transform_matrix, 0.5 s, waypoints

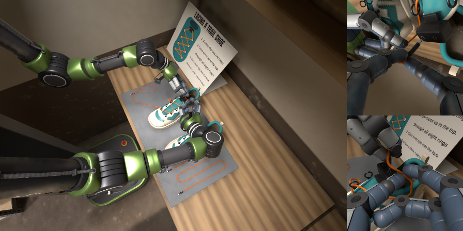R 589 -92 164, 49 82 -30, 87 -46 19, 0, tips 0 -8 145, 12 6 145, -12 -21 98. L 588 -49 188, 28 -79 -55, 61 59 -53, 9, tips 0 8 145, 12 -6 145, -12 -29 146. Base. Camera 356 -367 800, 19 36 -91, 88 -47 0
right matrix: -0.021 0.870 0.493 0.589 0.354 -0.455 0.817 -0.092 0.935 0.192 -0.298 0.164; gripper: 0.000; thumb: 0.000 -0.008 0.145; index: 0.012 0.006 0.145; middle: -0.012 -0.021 0.098
left matrix: -0.743 0.609 0.276 0.588 0.188 0.586 -0.788 -0.049 -0.642 -0.534 -0.550 0.188; gripper: 0.009; thumb: 0.000 0.008 0.145; index: 0.012 -0.006 0.145; middle: -0.012 -0.029 0.146
base: 0.000 0.000 0.000

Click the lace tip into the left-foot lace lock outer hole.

right matrix: -0.008 0.868 0.497 0.589 0.353 -0.463 0.813 -0.092 0.936 0.182 -0.302 0.164; thumb: 0.000 -0.007 0.145; index: 0.012 0.004 0.145
left matrix: -0.749 0.605 0.272 0.588 0.183 0.582 -0.792 -0.049 -0.637 -0.543 -0.547 0.188; gripper: 0.008; thumb: 0.000 0.007 0.145; index: 0.012 -0.005 0.144
base: -0.001 0.000 0.001
